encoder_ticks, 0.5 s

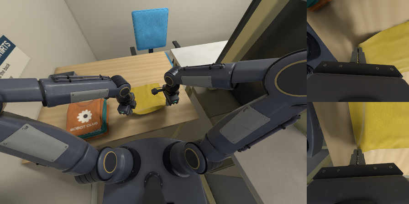R joints -11 17 14 119 -27 57 -62, 353 -121 53, 0 0 -100, 97 24 0, 2. L joints 4 17 37 124 -31 59 126, 315 104 52, -1 0 -100, 96 -29 -1, 2. Torso joints 386. Base. Head -5 58. Camera 40 -6 585, 53 -5 -85, -9 -100 0
1928,2239,2209,3398,1744,2692,1338,2,2091,2241,2468,3457,1692,2715,3485,2,386,0,0,2048,1992,2708

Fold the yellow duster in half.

1925,2255,2214,3317,1767,2771,1312,0,2095,2250,2452,3371,1740,2799,3497,0,386,0,0,2048,1992,2708
